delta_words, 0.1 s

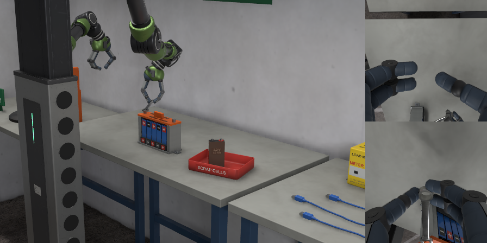R -131 572 2361, -6 98 -19, 100 5 -6, 8, tips 0 -16 146, 12 8 144, -12 11 144. L -369 457 2485, 0 100 0, 80 0 60, 22, tips 0 20 130, 12 -19 131, -12 -19 131. Base. Camera 708, 0 27 96, 100 0 0

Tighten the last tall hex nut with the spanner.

R near 5 tipleft 1 close 8t500517493i500489496m500482491 L right 0 tipaway 0 open 1t500500500i500500500m500500500 B500500500
